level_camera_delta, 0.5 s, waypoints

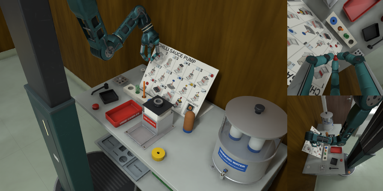R 35 662 1155, -1 100 1, -88 -1 48, 11, tips 0 -13 152, 13 7 152, -12 7 152. Base. Camera 907, 0 62 78, 100 -1 0

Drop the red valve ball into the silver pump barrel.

R526518306499545500489t500508496i490493494m509495495
